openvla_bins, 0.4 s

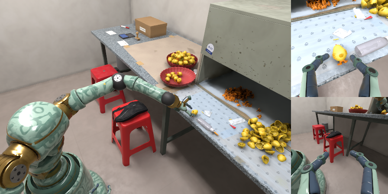R -170 359 702, 20 -45 87, 98 1 -22, 38, tips 0 -25 97, 0 24 97. L 241 74 905, 79 38 48, 12 67 -73, 37, tips 0 24 97, 0 -24 97. Camera 1411, -1 -79 -62

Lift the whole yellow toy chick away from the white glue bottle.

128 128 128 128 128 128 116 128 128 128 128 128 128 134 131 132 128 129 128 113 128 128 128 128 128 128
